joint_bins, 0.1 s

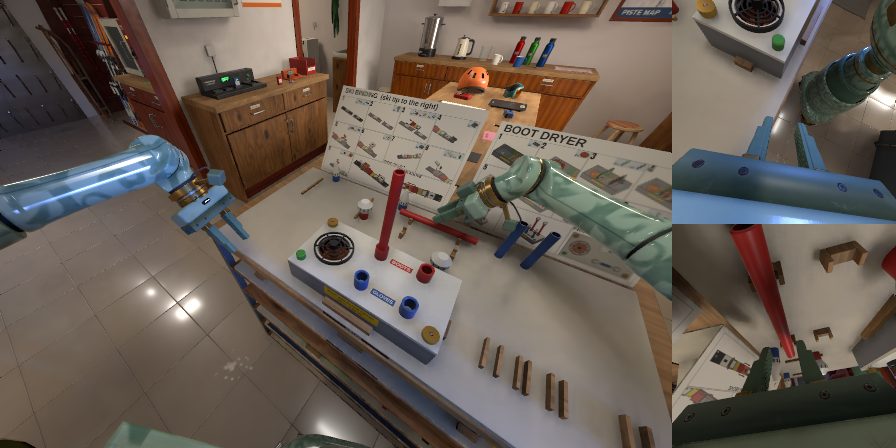R joints 83 35 -77 59 -95 70 -69, 665 -191 80, 26 55 -79, -90 43 0, 34. L joints 81 68 -77 98 144 -95 -48, 452 294 112, -12 -53 -84, -98 21 0, 32. Torso joints 313. Base. Camera 157 14 493, 71 12 -70, 17 -98 0

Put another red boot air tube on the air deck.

126 127 128 127 128 126 127 78 128 128 128 128 128 128 128 73 128 128 128 128
